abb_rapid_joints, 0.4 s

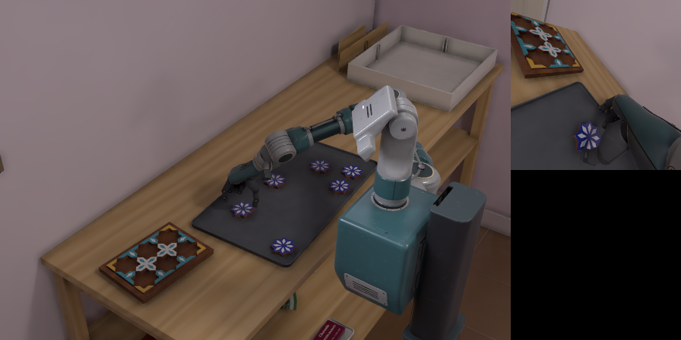R joints 96 56 -107 112 62 -46 45, 558 -135 891, 3 1 -100, 91 41 3, 47, tips 15 5 125, 15 89 125, 6 44 74, -10 40 66, -21 39 60. Torso joints 638. Base. Camera -396 1088 2091, 48 -66 -58, -81 -59 0
MoveAbsJ [96.3,55.6,-107.5,111.5,61.5,-46.4,44.9], vmax, fine, tool0;
g_MoveTo 46.6;
Set_thumb [14.8,4.6,124.6];
Set_index [14.9,88.7,125.3];
Set_middle [6.0,43.7,74.3];
Set_ring [-9.7,39.9,65.9];
Set_little [-21.4,39.5,59.6];
Set_torso [638.2];
Set_base [0.0,0.0,0.0];

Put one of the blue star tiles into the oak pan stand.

MoveAbsJ [95.2,56.6,-107.6,111.1,60.0,-46.7,46.3], vmax, fine, tool0;
g_MoveTo 47.1;
Set_thumb [15.4,4.4,124.1];
Set_index [15.0,88.4,124.9];
Set_middle [6.3,43.7,74.2];
Set_ring [-9.7,40.3,66.0];
Set_little [-21.1,39.5,59.3];
